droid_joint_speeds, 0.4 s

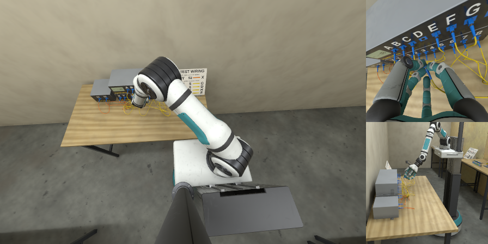R joints -48 53 96 -113 23 -43, 595 462 169, 67 21 -71, -68 -23 -70, 33, tips 0 -18 147, 9 -1 147, 17 22 141, -16 22 141, -9 -1 148. Torso joints 867. Base. Camera 2 185 950, 41 -3 -91, -8 -100 0

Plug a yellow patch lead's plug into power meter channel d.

[-0.03, 0.31, -0.39, 0.27, 0.34, 0.48, 0.79, 0.000, 0.000, 0.000, 0.000, 0.000, 0.000, 0.000, 0.000, 0.000, 0.000, 0.000, 0.000, 0.000, 0.000, 0.000, 0.000, 0.000, 0.000, 0.000]
